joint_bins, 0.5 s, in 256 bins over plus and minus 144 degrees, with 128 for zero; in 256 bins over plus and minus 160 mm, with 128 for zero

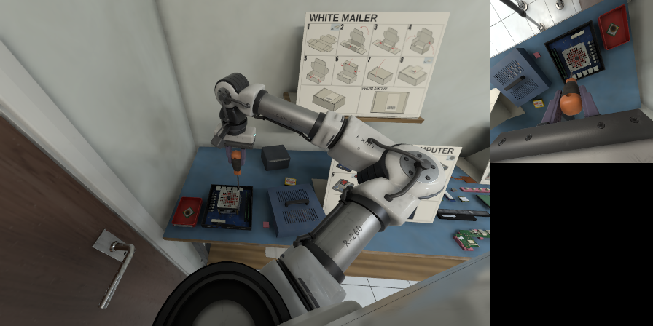R joints 77 104 -72 117 -70 99 -106, 628 -107 247, 0 -1 -100, 49 87 -1, 31. Torso joints 676. Base. Head -16 45. Camera 248 -23 620, 68 -20 -71, -28 -96 0

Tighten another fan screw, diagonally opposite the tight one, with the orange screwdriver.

129 131 125 128 130 124 157 50 128 128 128 128 128 128
